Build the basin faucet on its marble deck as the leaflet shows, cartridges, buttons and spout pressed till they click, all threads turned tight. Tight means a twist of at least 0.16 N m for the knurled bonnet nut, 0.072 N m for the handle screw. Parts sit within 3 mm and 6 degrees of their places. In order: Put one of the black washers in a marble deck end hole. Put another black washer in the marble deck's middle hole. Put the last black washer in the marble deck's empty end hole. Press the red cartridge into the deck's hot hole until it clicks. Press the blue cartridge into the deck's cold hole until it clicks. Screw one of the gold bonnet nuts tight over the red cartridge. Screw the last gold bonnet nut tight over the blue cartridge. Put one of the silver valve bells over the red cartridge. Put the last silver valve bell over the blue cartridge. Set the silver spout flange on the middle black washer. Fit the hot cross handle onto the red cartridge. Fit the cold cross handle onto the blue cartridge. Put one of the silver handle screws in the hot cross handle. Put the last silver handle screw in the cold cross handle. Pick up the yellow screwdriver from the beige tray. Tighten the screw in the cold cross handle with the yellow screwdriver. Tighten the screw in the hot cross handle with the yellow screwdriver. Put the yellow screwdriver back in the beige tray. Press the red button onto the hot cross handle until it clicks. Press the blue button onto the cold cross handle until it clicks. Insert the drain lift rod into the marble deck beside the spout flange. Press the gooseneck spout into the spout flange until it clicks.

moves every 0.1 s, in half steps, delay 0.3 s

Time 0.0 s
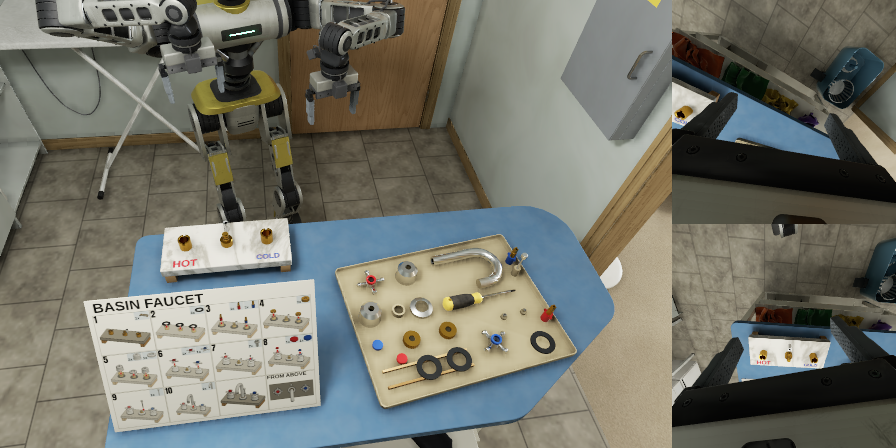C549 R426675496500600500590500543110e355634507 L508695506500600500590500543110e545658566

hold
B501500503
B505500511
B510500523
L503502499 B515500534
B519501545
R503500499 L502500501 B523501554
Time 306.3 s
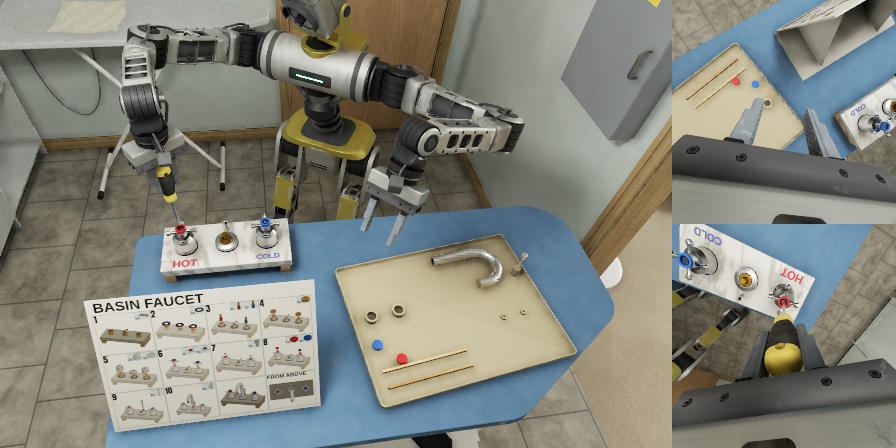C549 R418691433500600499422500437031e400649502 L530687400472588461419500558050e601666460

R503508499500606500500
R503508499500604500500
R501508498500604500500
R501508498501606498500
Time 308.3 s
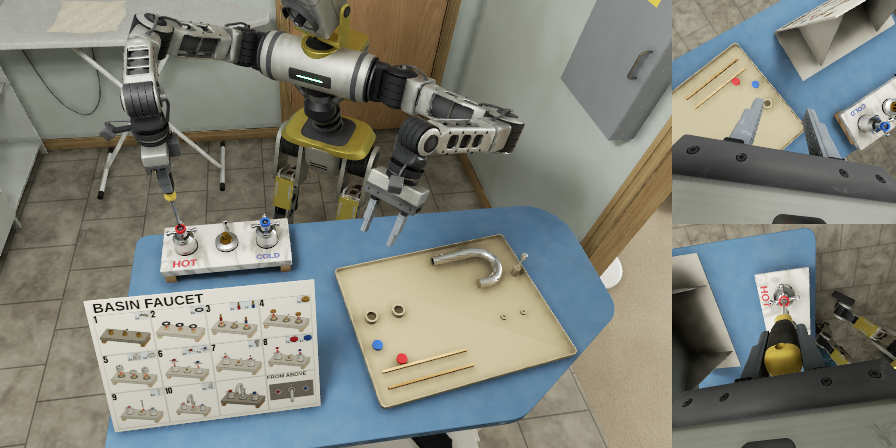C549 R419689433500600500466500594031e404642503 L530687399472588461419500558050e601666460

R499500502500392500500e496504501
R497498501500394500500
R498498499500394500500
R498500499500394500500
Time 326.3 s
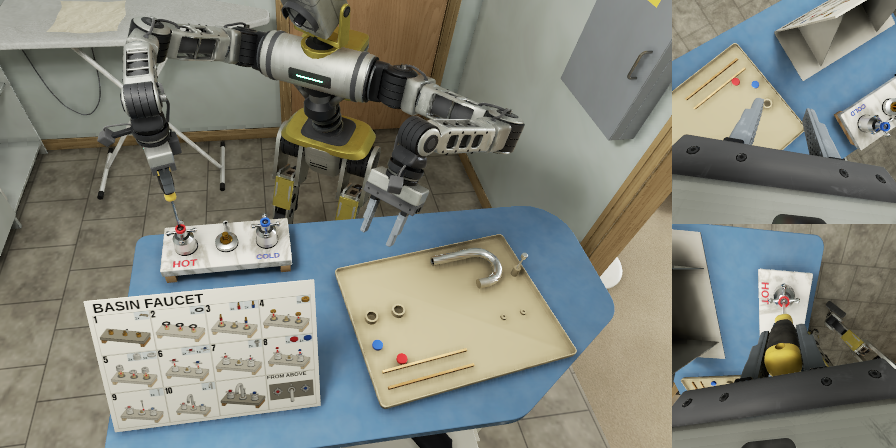C549 R419689433500600499447500585031e402644503 L530687399472588461419500558050e601665460

R497498501500394500500
R498500499500394500500
R498500499500392500500
R498500499500392500500
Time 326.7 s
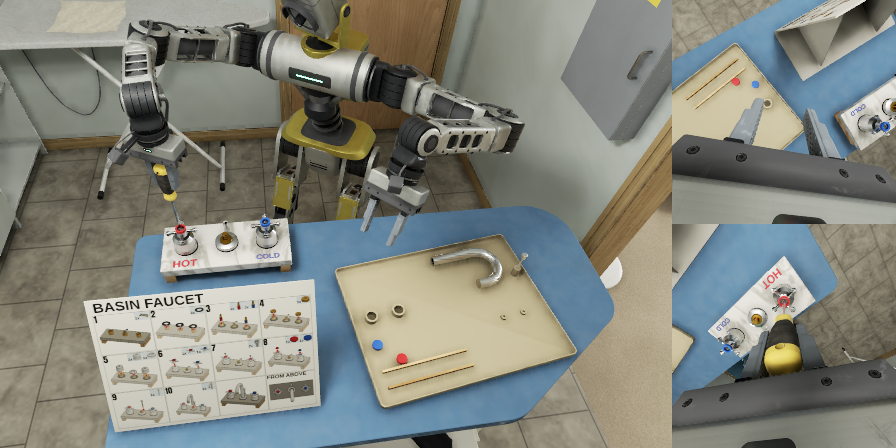C549 R418689433500600500402500521031e401646503 L530687399472588461419500558050e601665460

R498500499500394500500
R498500499500394500500
R500500500500394500500e501500498
R501500498500392500500
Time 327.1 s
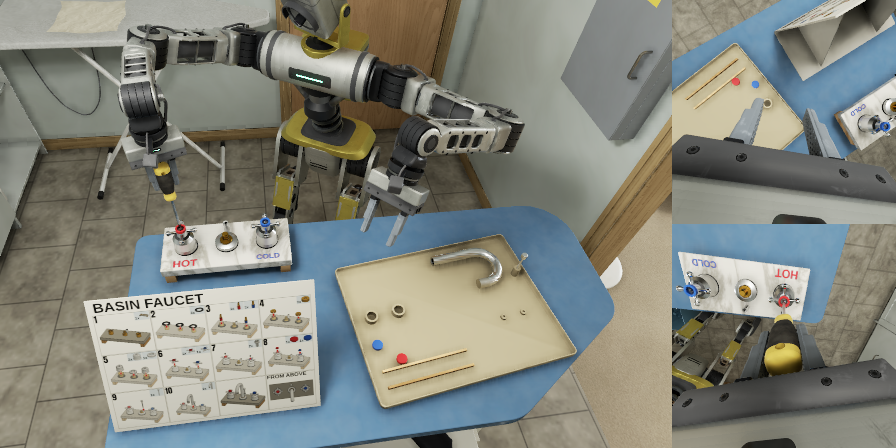C549 R418689433501600500412500453031e400649502 L530688399472588461419500558050e601665460

R501498498500392500500
R499500497500394500500
R499500497500394500500
R501500498500392500500
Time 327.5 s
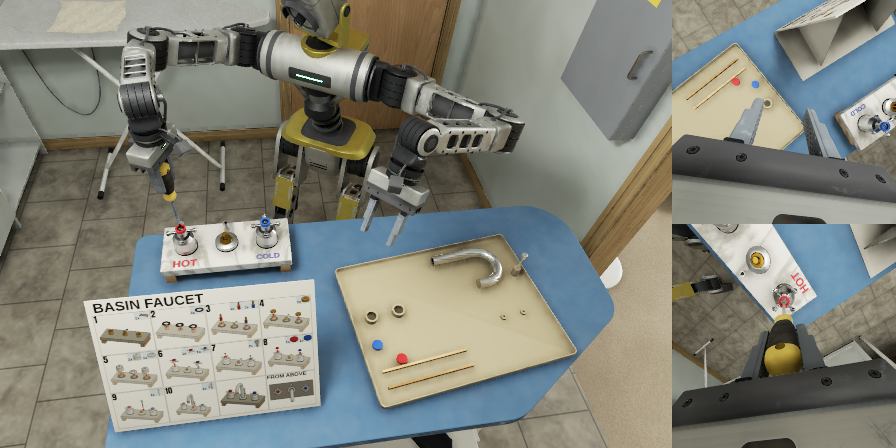C549 R418689433500600500482500402031e400650502 L530687399472588461419500558050e601665460

R503500499500392500500
R503498499500394500500
R501498498500394500500
R503500499500400500500
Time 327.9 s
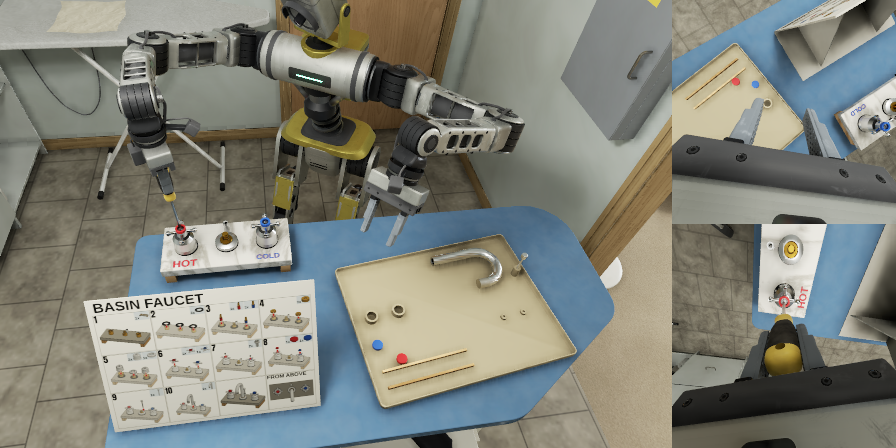C549 R418690433500600500558500419031e401652501 L530688399472588461419500558050e601665460

R502508501499438502500
R502512501
R500512500500512500500
R498510499501528498500
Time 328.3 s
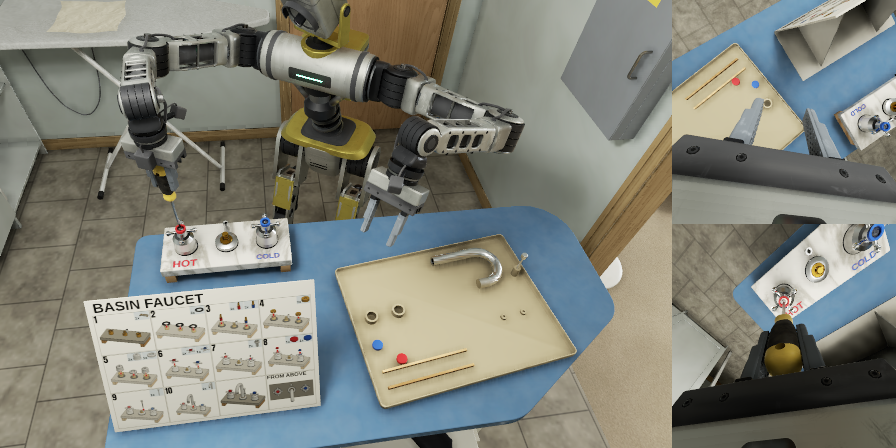C549 R418690432500600500598500479031e401653500 L530688399472588461419500558050e601665460

R498510499500522500500
hold
hold
hold
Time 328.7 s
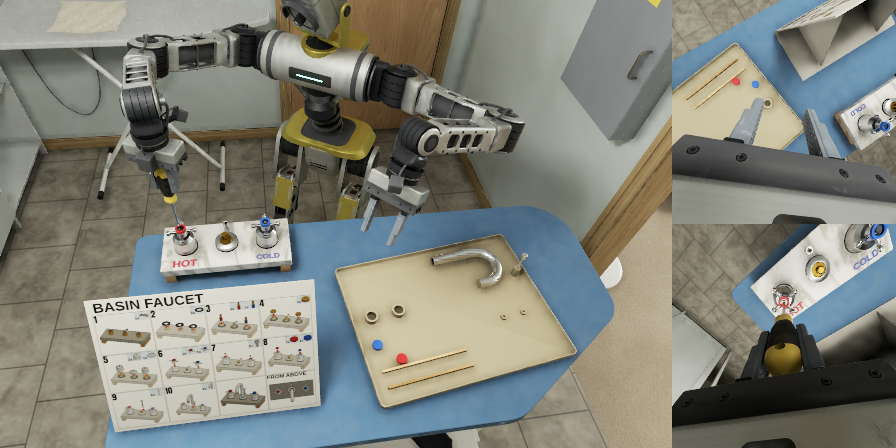C549 R418691432500600500596500471031e400654500 L530687400472588461419500558050e601665460

R498508499501544498500e499494502
R497508501501588498500
R497508501500604500500
R499508502500604500500
R497508501501604498500
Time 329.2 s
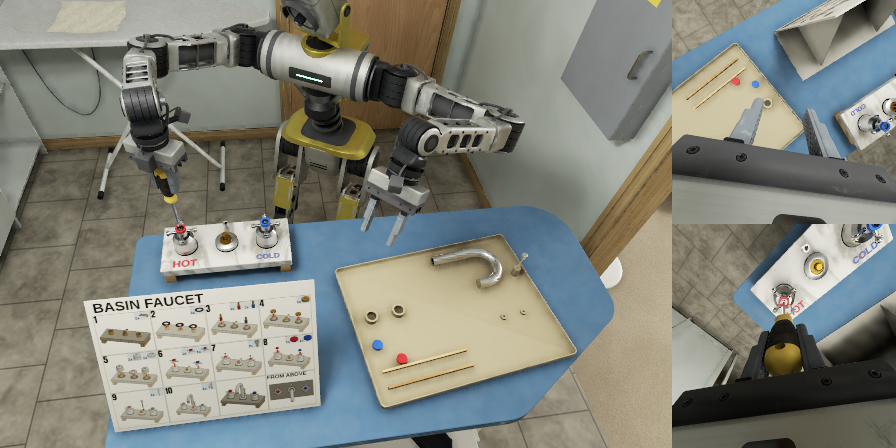C549 R418691432500600500591500458031e400653500 L530688400472588461419500558050e601665460

R497508501501606498500
R499508502501606498500
R499508502502606501500
R502508501502604501500e503492503
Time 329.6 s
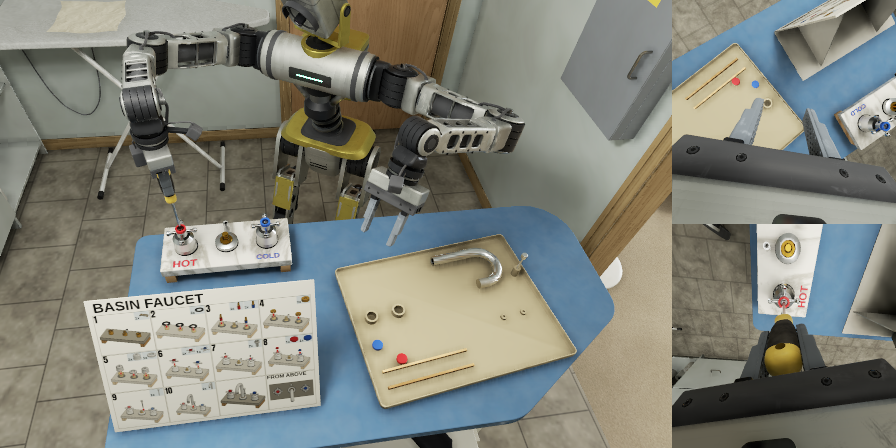C549 R418691433500600500536500407031e400652501 L531688400472588461419500558050e601665460

R502508501500604500500e501490504
R501508503500606500500e498492506
R500508500501606498500e499496504
R500508500501606498500e501494503
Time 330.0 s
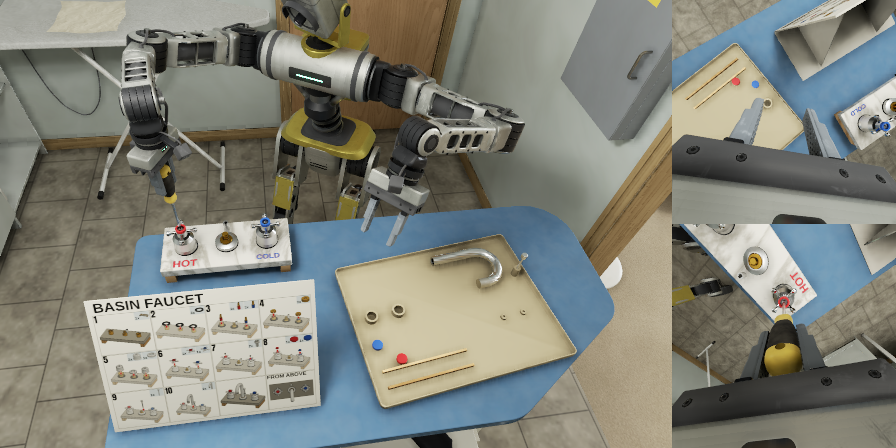C549 R418691433500600500460500408031e400651502 L531688400472588461419500558050e601665460

R502508501500604500500
R502508501500604500500
R503508499501606498500
R501508498501606498500
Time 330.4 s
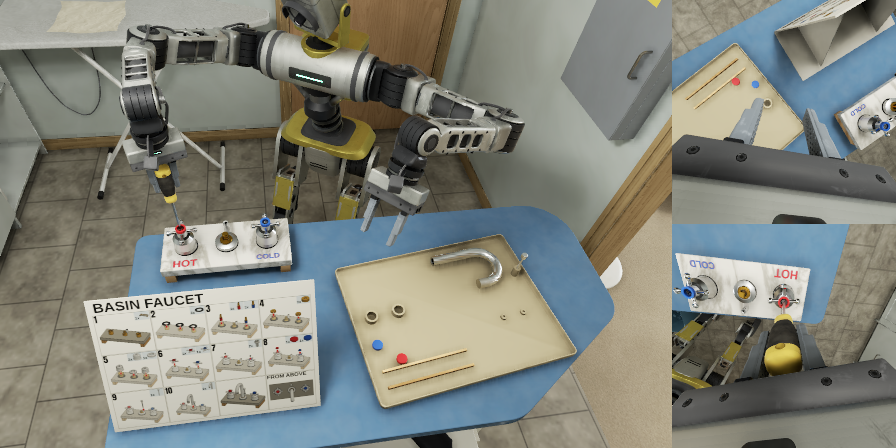C549 R418691433500600500407500463031e400649503 L530688400472588461419500558050e601666460

R503508499500604500500
R501508498500604500500
R501508496500606500500
R501508496501606498500
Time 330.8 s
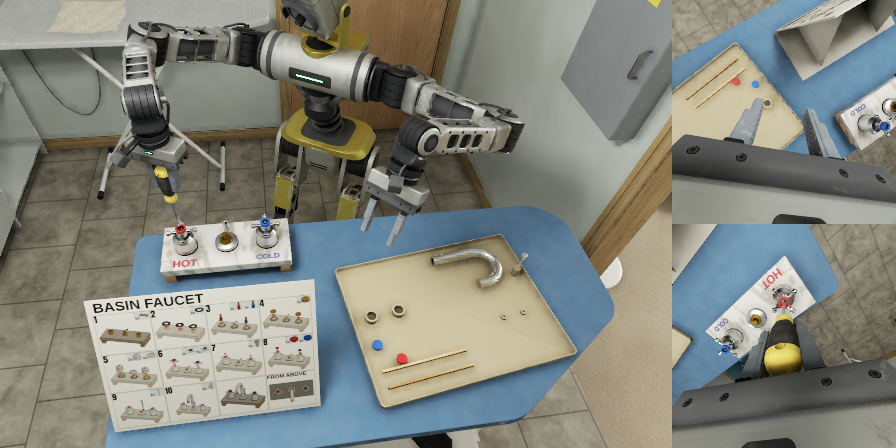C549 R418691434500600499408500539031e401647503 L530687400472588461419500558050e601666460

R501508498500606500500e508486501
R501508498500606500500e508486501
R499508497500598500500e507490498
R499508497501562498500
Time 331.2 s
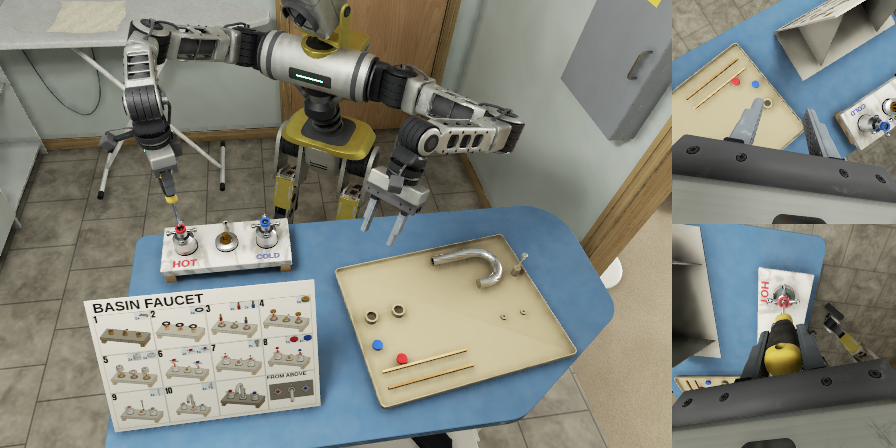C549 R419691433500600499461500592031e402645503 L530687400472588461419500558050e601666460

hold
R500498500
R500488500502494501500
R500486500500456500500
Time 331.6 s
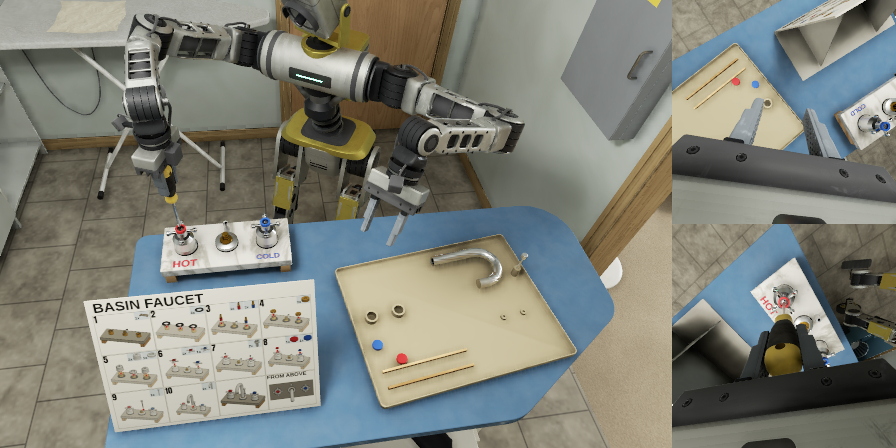C549 R419691433500600499525501597031e403643503 L530687400472588461419500558050e601665460

R499492502500416500500
R499500502500398500500
R499500502500394500500
R499500502500394500500
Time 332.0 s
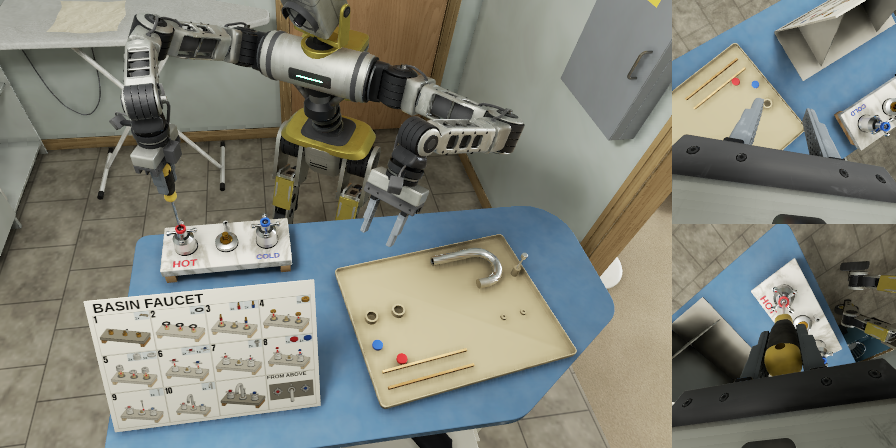C549 R419690433500600500513500599031e404642503 L530688399472588461419500558050e601666460

R499500502500394500500
R497500501500392500500
R497500501500392500500
R498500499500394500500e498504499
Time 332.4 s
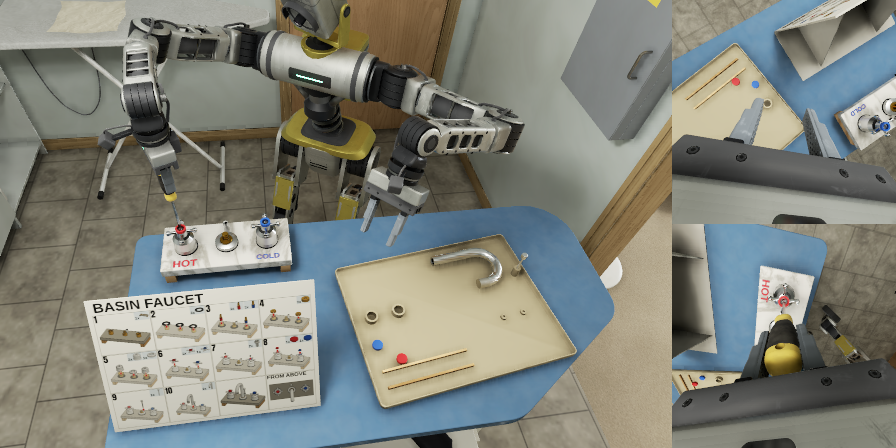C549 R419689433500600500447500585031e402645503 L530688399472588461419500558050e601666460

R498498499500394500500
R498498499500394500500
R497500501500394500500
R498500499500392500500
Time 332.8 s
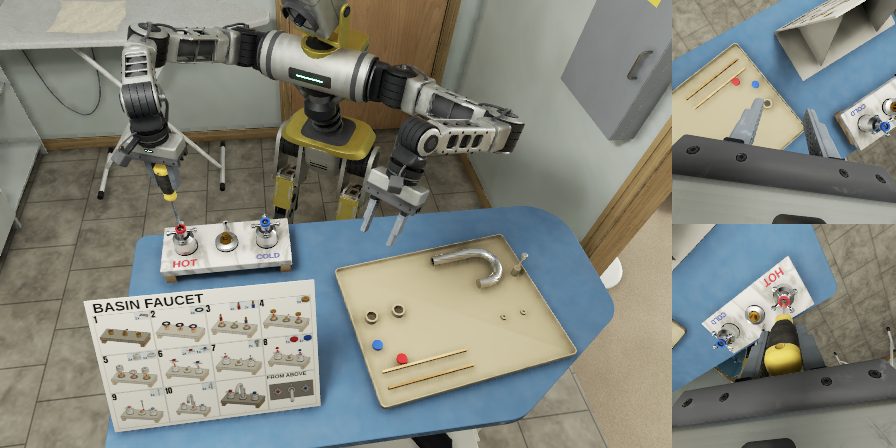C549 R418690433500600500401500511031e401647503 L530687399472588461419500558050e601665460

R498500499500392500500
R501500498500394500500
R499500497500394500500
R501500498500392500500
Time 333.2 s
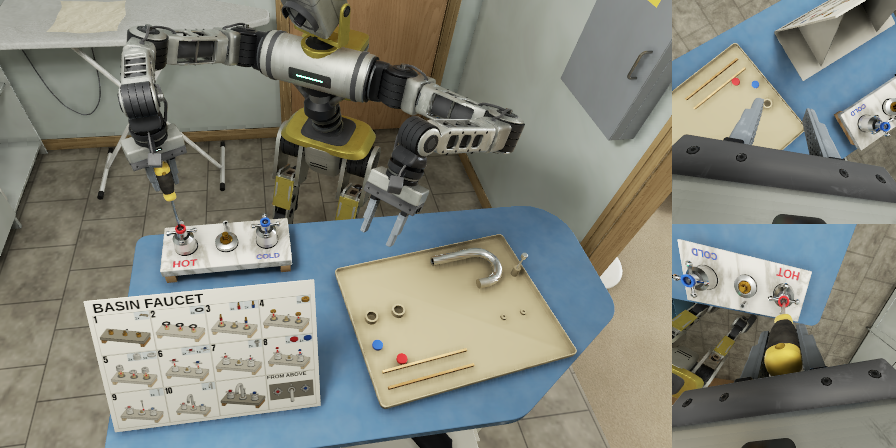C549 R418689433500600500423500436031e400649502 L530688399472588461419500558050e601665460

R501500498500392500500
R501500498500394500500e503500497
R501500498500394500500
R501498498500394500500
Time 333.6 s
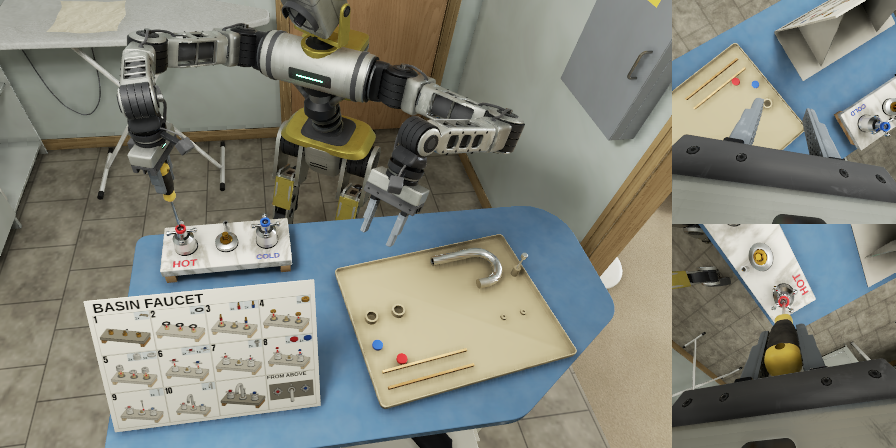C549 R418689433500600500492500400031e400651501 L530688399472588461419500558050e601665460

R501500498500392500500
R503500499500392500500
R503500499500400500500
R502506501499438502500
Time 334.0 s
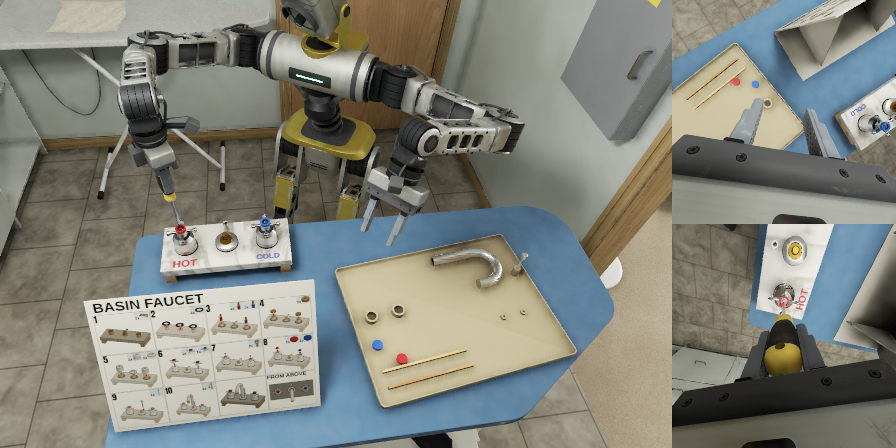C549 R418690433500600500558500419031e401652501 L530688399472588461419500558050e601666460

R500512500
R500514500500512500500
R500510500501530498500
R500510500500522500500
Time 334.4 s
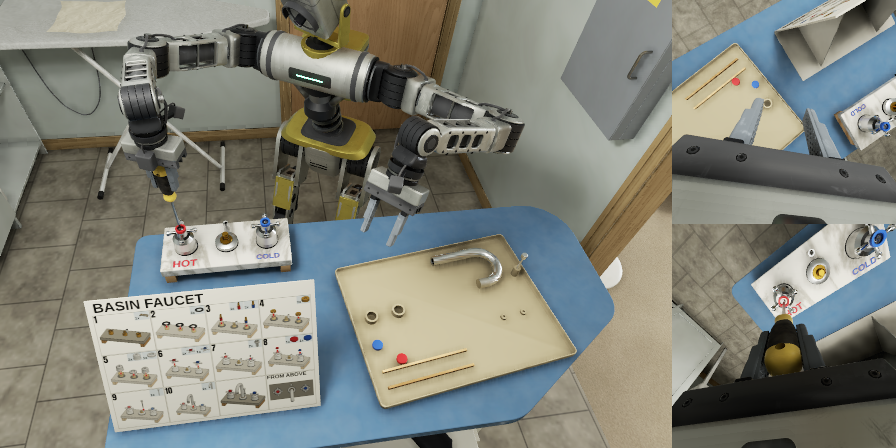C549 R418690432500600500598500482031e400653500 L530688399472588461419500558050e601665460

hold
hold
R498508499
R498508499501510498500
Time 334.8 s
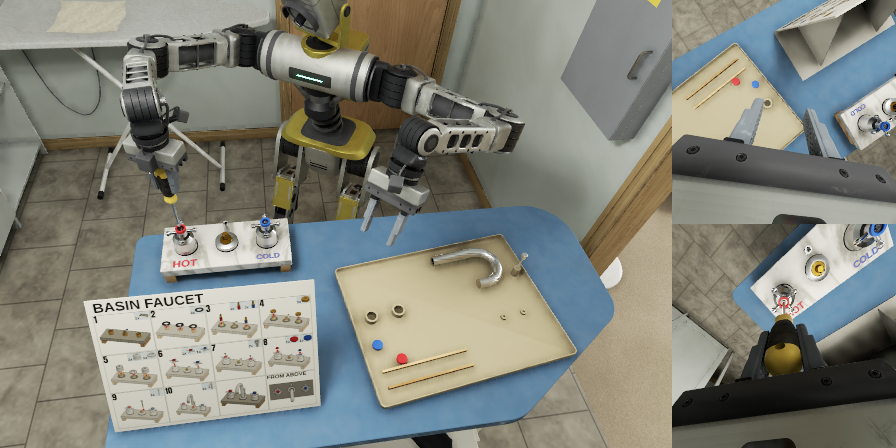C549 R418691432500600500595500470031e400654500 L530687400472588461419500558050e601665460

R498510499501548498500
R498510499500588500500
R497510501500606500500e499490504
R497510501501610498500
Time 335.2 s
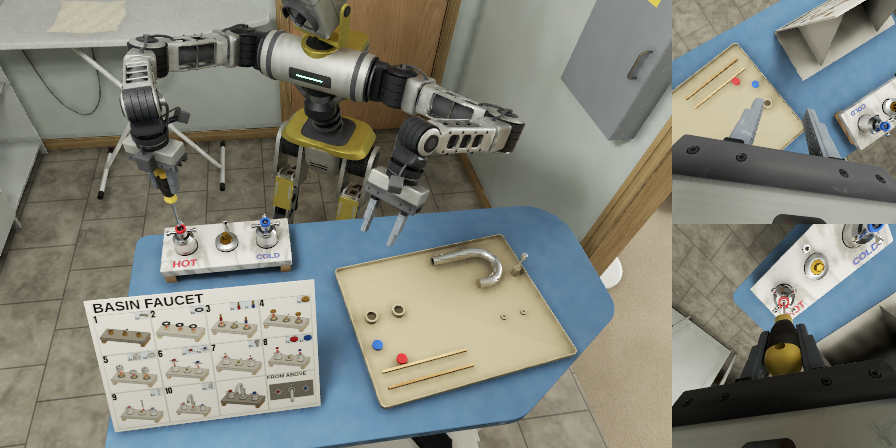C549 R418691432500600500593500463031e400654500 L530688400472588461419500558050e601666460

R497510501501612498500
R499510502501612498500
R499510502500612500500
R499510502500612500500
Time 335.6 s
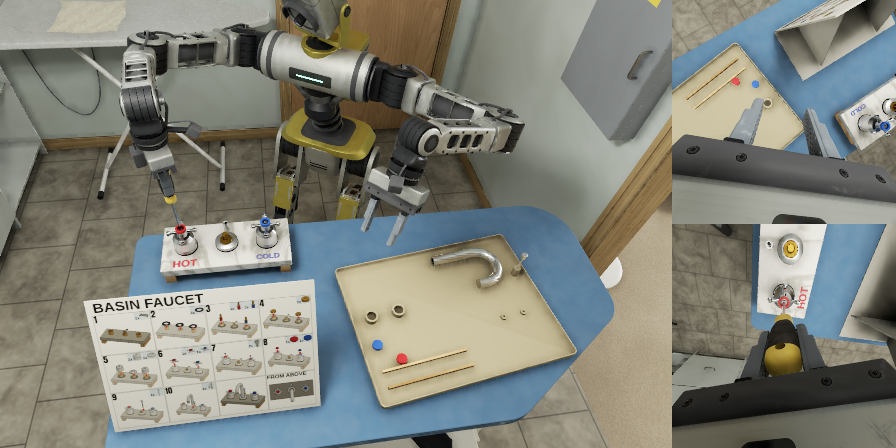C549 R418691433500600500541500409031e400652501 L531688400472588461419500558050e601666460

R500510500501612498500
R500510500501612498500
R502510501501612498500
R502510501500612500500
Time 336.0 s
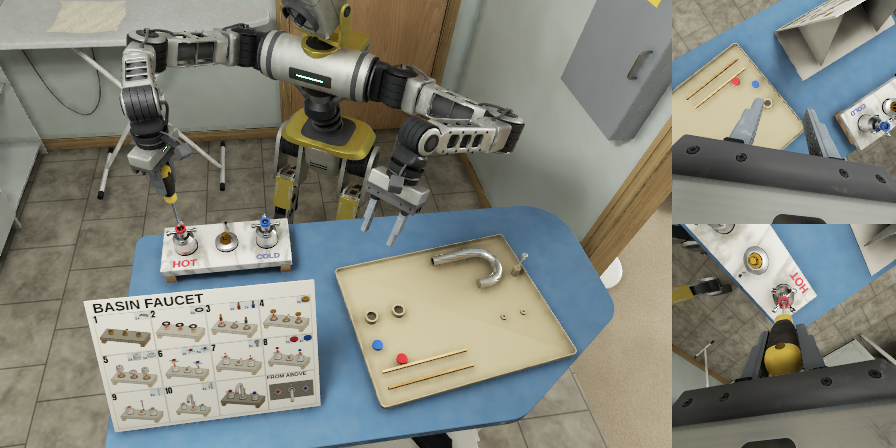C549 R418691433500600499460499408031e400651502 L531687400472588461419500558050e601666460

R502510501500612500500e501488503
R503510499501612498500e503488503
R503510499501612498500
R503510499500612500500
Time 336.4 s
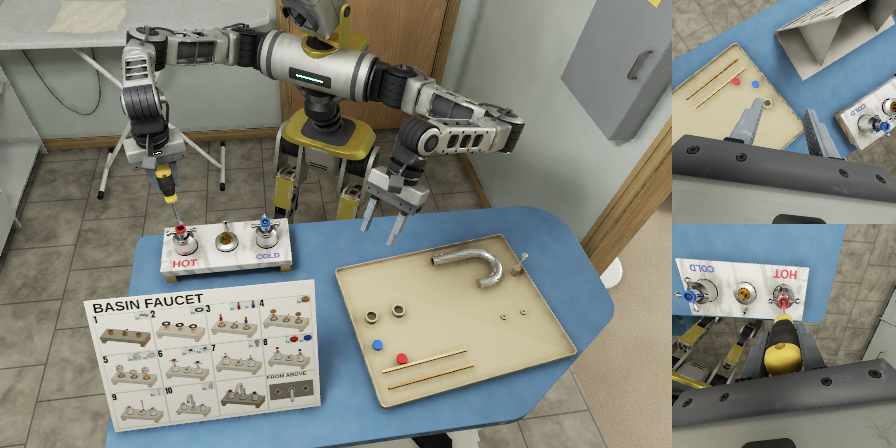C549 R418691434500600499409500458031e399650502 L530687400472588461419500558050e601666460

R503510499500612500500
R501510498501608498500
R499510497501590498500
R499510497503566499500
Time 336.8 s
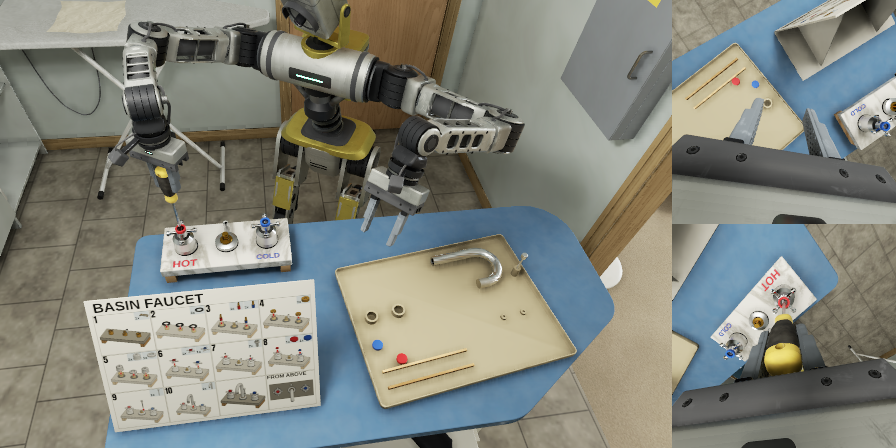C549 R419691434500600499412500547031e400647503 L531687400472588461419500558050e601666460

R501510498502548501500
R501510498500534500500
R500510500500518500500
R498510499
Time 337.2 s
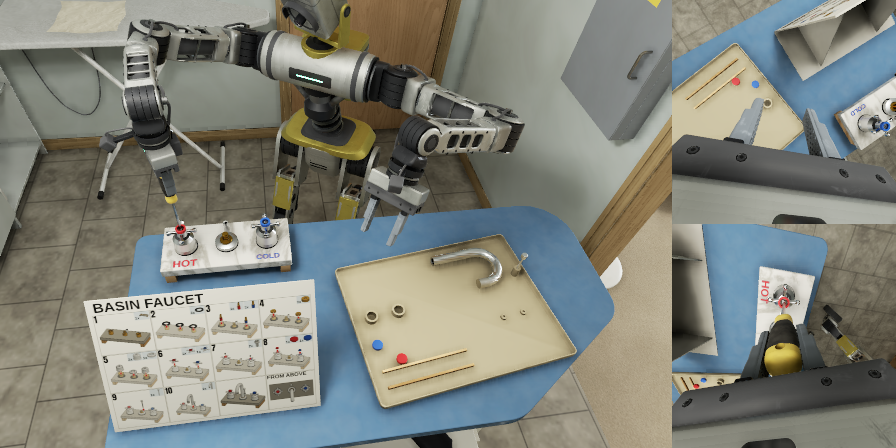C549 R419691433500600499452500588031e401646503 L531687400472588461419500558050e601666460

hold
hold
R498504499503486499500
R498498499502472501500
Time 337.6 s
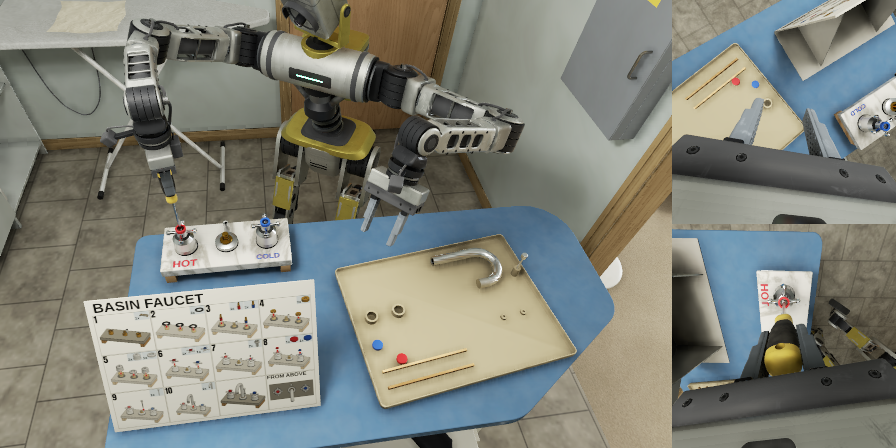C549 R419691433499600499462501593031e401645503 L531687400472588461419500558050e601666460

R500488500500474500500
R502478501500482500500
R502472501500490500500
R500474500
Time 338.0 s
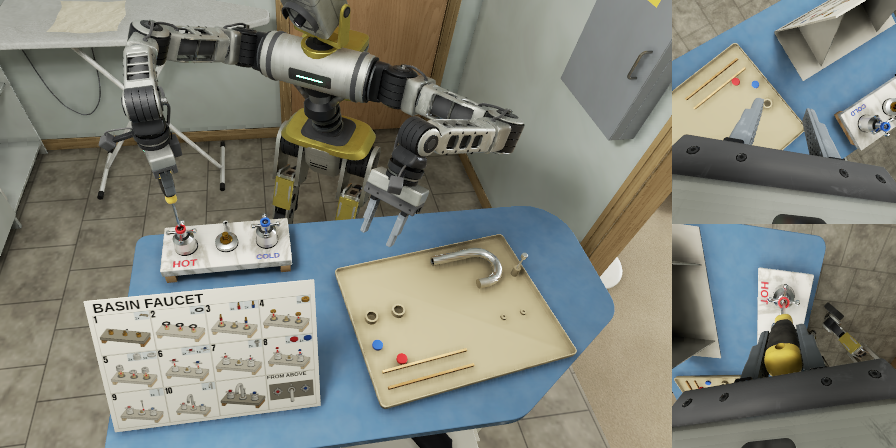C549 R419691433500600500451500587031e402646503 L530688399472588461419500558050e601666460

R498480499
R500488500
R500494500
hold
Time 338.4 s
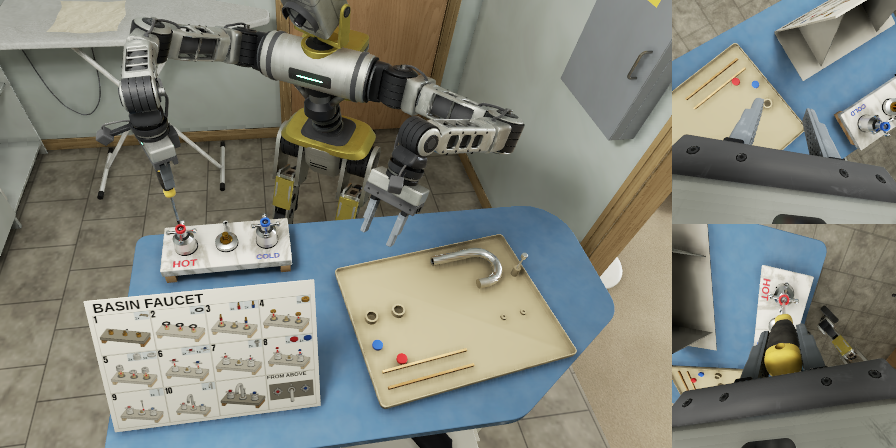C549 R419686433500600500445500584031e403644503 L530687399472588461419500558050e601666460

hold
hold
R502478501500498500500 L498494506506496500500
R510454503497494501500 L494488511515490501500
R530438510493478502500 L490480518521486500500
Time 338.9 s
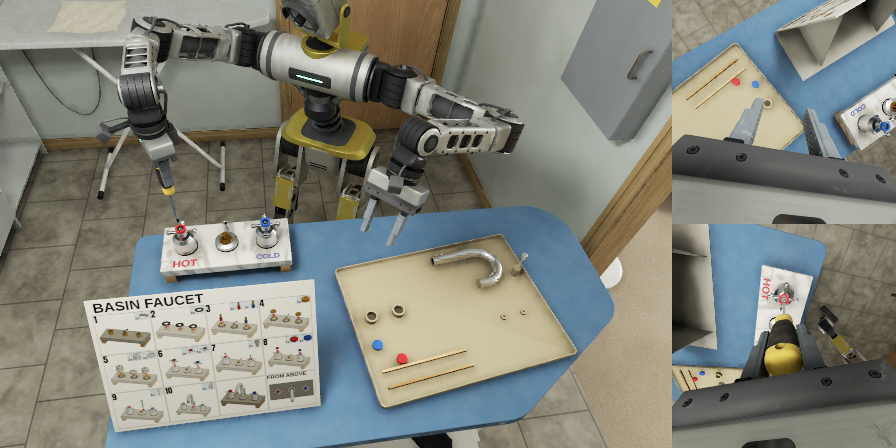C549 R419685433500600500445500584031e403644503 L530687399472588461419500558050e601666460

R549438518486462504500e503462524 L488476525527482500500
R564452523482450505500e492466531 L487474527529480501500
R572468525482444505500 L487474527532480500500
R576478525482442505500 L485474527532480500500
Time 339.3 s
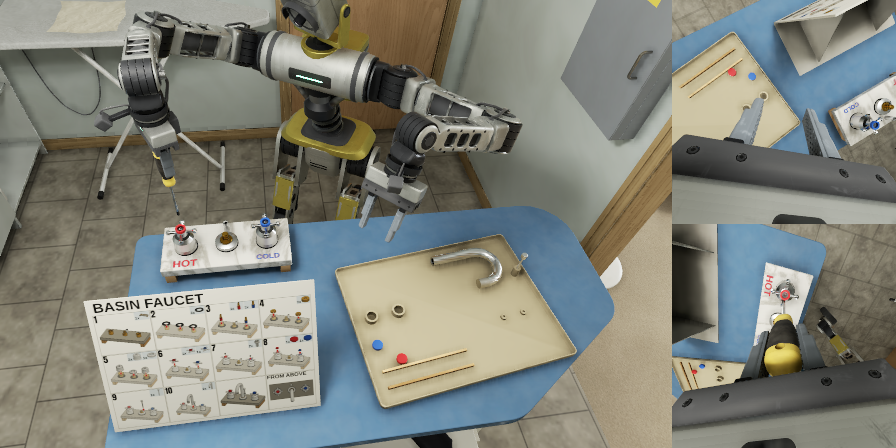C549 R420678434500600498442501582031e405640503 L530686401474590466416496554050e598664457

R578480525482442505500 L485472527530480499500
R577478527482442505500 L487472527530480499500
R577480527482442505500 L487472527531478502500
R578480525482442505500 L485472527531478502500e475476494
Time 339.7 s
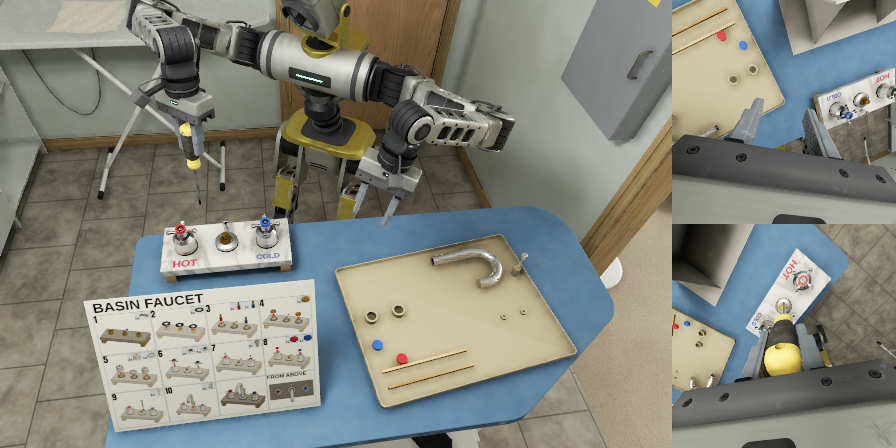C549 R437668439500599483413508548031e403635509 L526679407477596486408483537050e591659453

R578478525482442505500 L485472527530480499500e475468498
R579478528482442503500 L485470527530480499500e479468501
R579480528480442502500 L483470526531480502500e479470501
R579480528480442504500 L485470527531480502500e480472502
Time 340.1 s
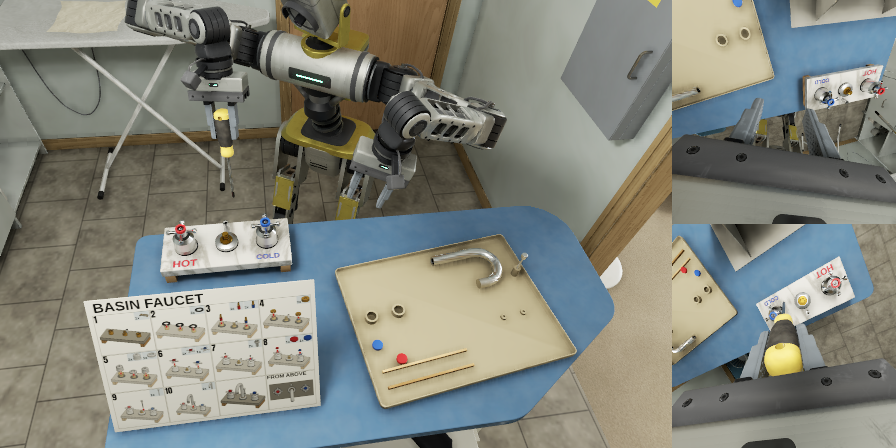C549 R453664446506595470400508505031e402633512 L523673413476597505404476517050e585654451

R579480528482442505500 L485470527530480499500e482474503
R579478528482442505500 L483468526530480499500
R571480527482448505500 L483468526531480502500
R554486522486460504500 L483470526531480502500
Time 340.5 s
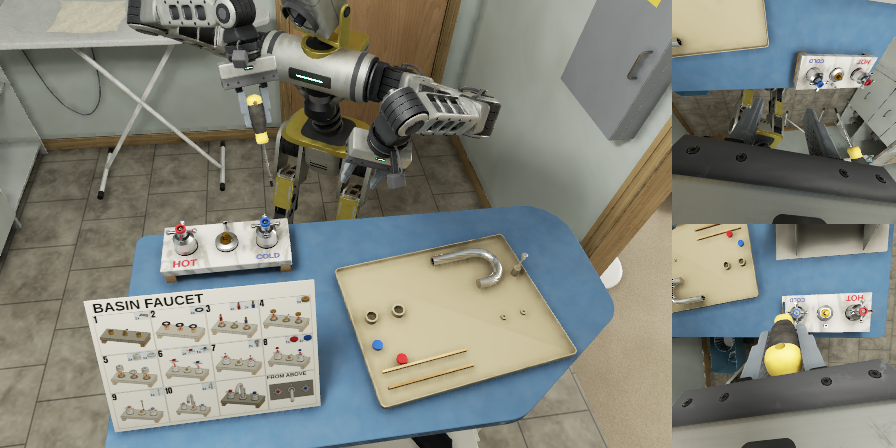C549 R470659452519590462408503461031e403633511 L519667419474594523404474496050e580648451

R537490514491472501500 L484470524530478499500
R519496506 L484468524530478499500e489490501
R506498502500496500500 L483466526531480502500e493492502
L481468525531480502500e497496501
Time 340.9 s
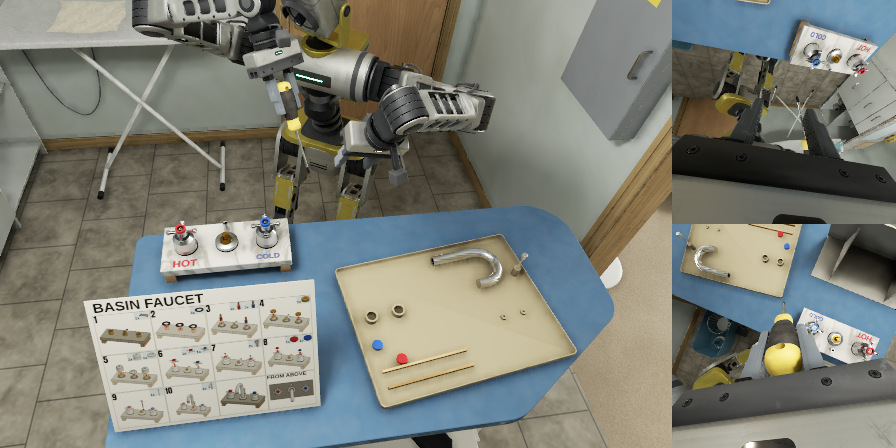C549 R485655458531586460429493430031e407632509 L516660425468586539406477476050e576645451

L481470525531480502500
L478472529531480502500
L474476534531480502500
L467484542530480499500
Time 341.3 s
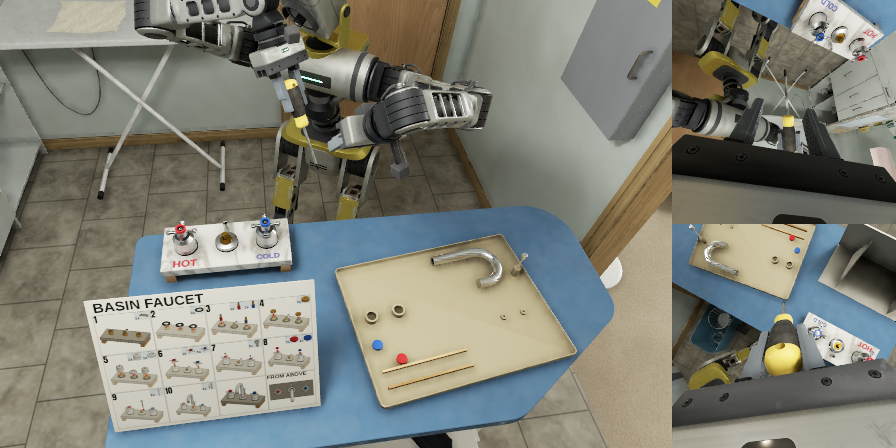C549 R488654459533586461434492425031e408632508 L512652430460575552412484456050e575644451

R500500500 L461496548527482500500
L465508543516488501500
L474516534508494501500
L486512518
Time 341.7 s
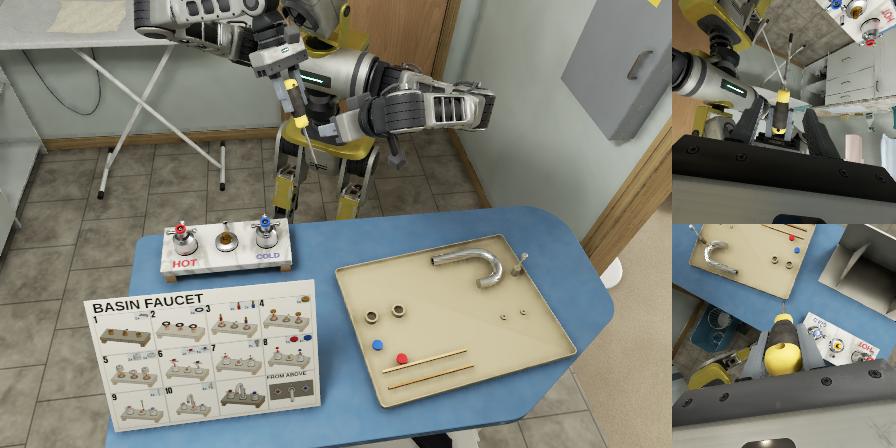C549 R488655459533586461434492426031e407632508 L506647437451562561420495441050e577645451

hold
hold
hold
L489512513
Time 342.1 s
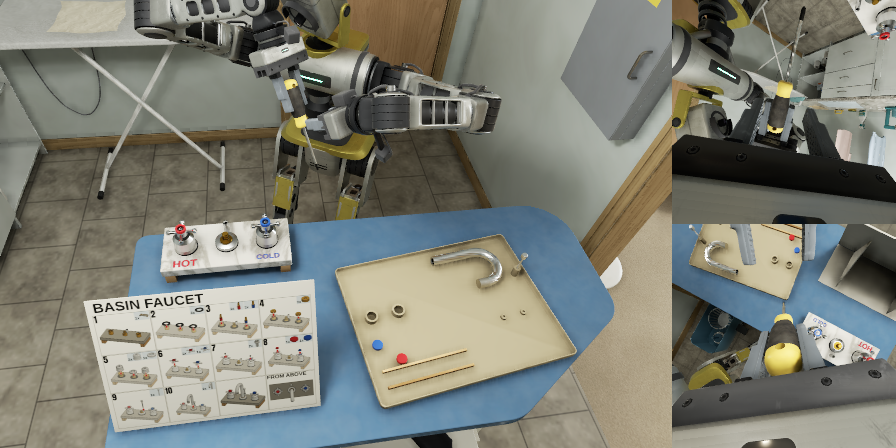C549 R488655459533586461434492426031e407632508 L500650445447556563423500436050e581647452

L479524527
L474530536
L471532539
L472532535
L476528530
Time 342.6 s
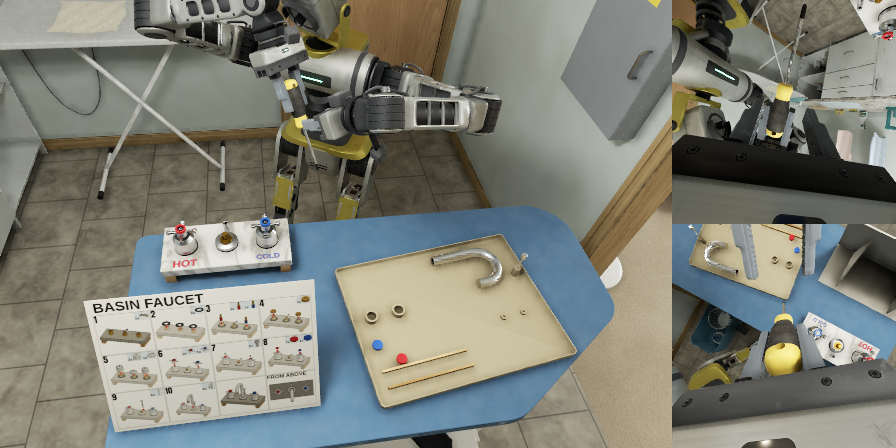C549 R488655459533586461434492426031e407632508 L498652447447556563423500436050e581648452

L482522524
L486516518
L492508510
hold
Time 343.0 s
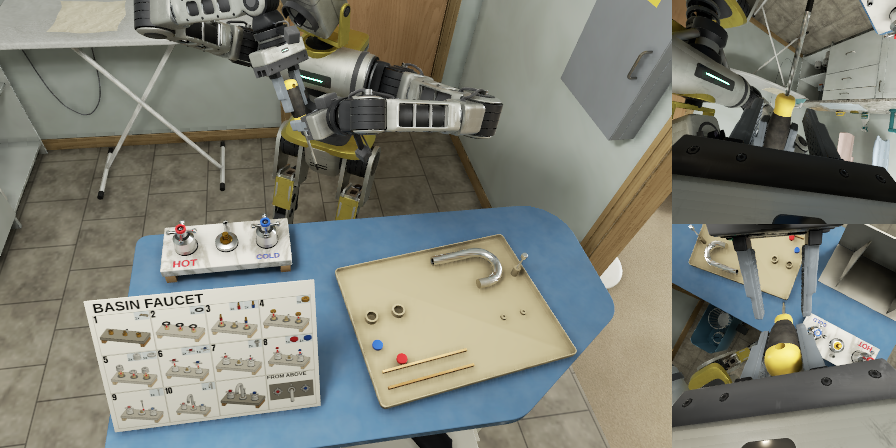C549 R488655459533586461434492426031e407632508 L491659455447556563423500436050e582649451

hold
L500500500500500500494
hold
L500500500500500500460
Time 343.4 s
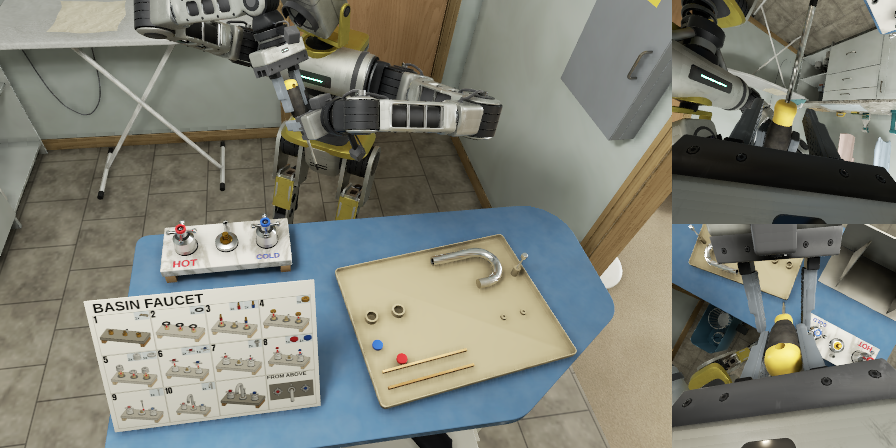C549 R488655459533586461434492426031e407632508 L489661458447556563423500436050e582650451

L500500500500500500460
L500500500500500500490
L500500500500500500490
L500500500500500500490
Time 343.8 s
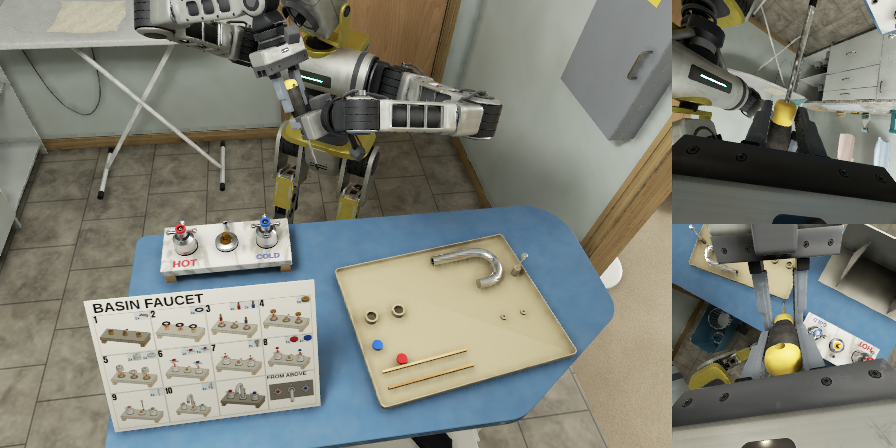C549 R488655459533586461434492426031e407632508 L489661457447556563423500436026e582650451

hold
hold
hold
hold
R500500500500500500519
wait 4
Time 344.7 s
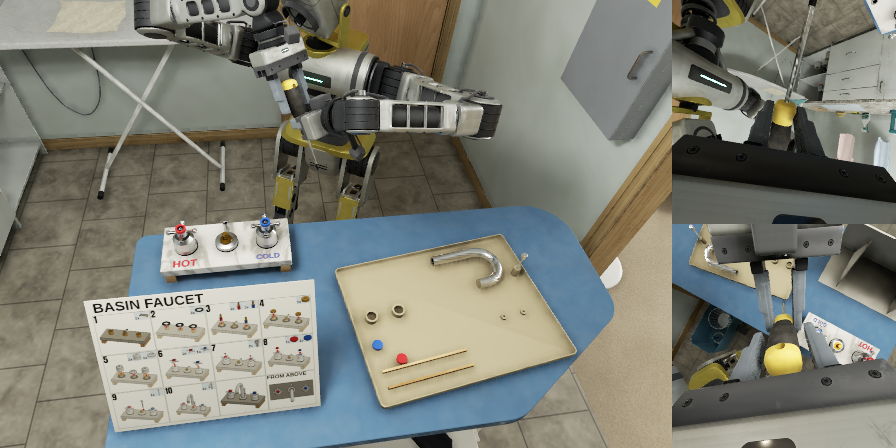C549 R488655459533586461434492426049e407632508 L489661457447556563423500436026e582650451

hold
R496488505
R489468515
R479446527
R470426534
R453438533500506500500 L509506497501498498500
R428478521501516498500e460500546 L525520487498494493500
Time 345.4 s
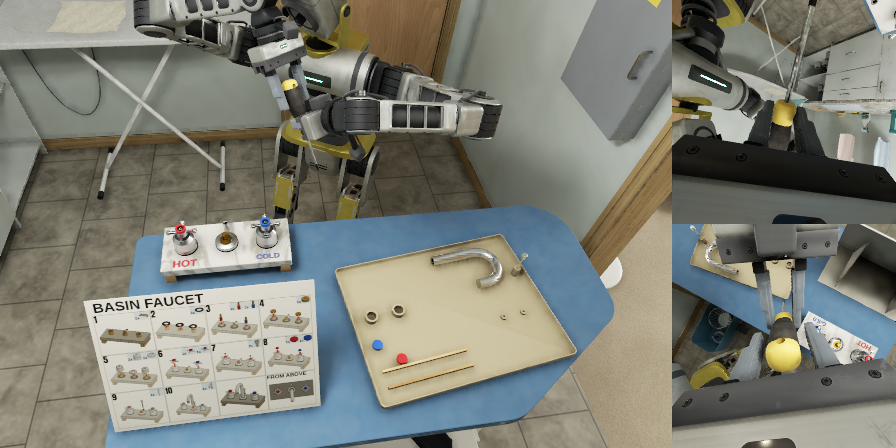C549 R487651460533586461434492426050e407631509 L489661457447556563423500436026e582650451

R410516504501522498500 L543536476495488488500e538506519
R403538496503526499500 L561550469495482484500
R404548492503528499500 L573558465494480481500
R404552490503528499500 L576562462494478479500
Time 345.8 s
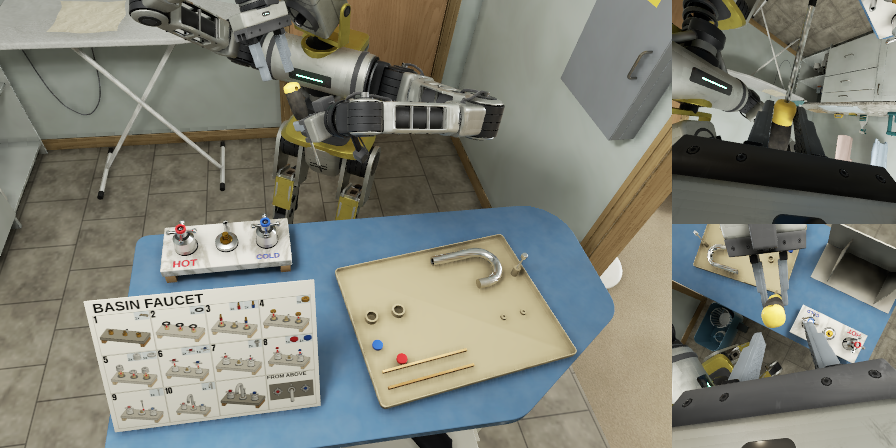C549 R476640466532586459430492429050e402629517 L492663456447558562425502434026e584650452

R402552491503528499500 L576562462494478479500
R402552491503528499500 L578562462492480479500
R404550492503528499500 L579562463492480479500
R404550492503528499500 L578562462494478479500
